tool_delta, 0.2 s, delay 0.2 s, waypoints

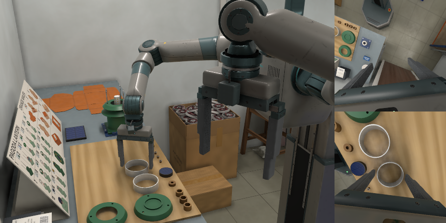R -139 727 1228, 0 100 1, -98 -1 20, 110. L 121 332 575, 0 100 0, 75 0 -66, 128. Base. Camera 770, -1 38 93, 100 2 0

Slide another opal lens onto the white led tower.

R499500503500501500460 L500500500500500502500 B500500500
